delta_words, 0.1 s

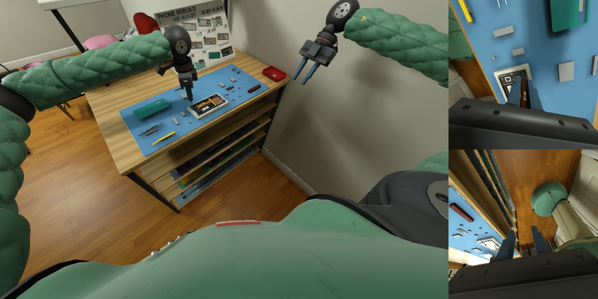R 306 349 573, -39 87 -31, 62 0 -79, 34. L -151 422 561, 0 100 0, -19 0 98, 12. Base. Camera 507, 0 83 55, 100 0 0

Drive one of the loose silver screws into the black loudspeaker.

R right 0 L right 0 ccw 6 close 12 B500500500
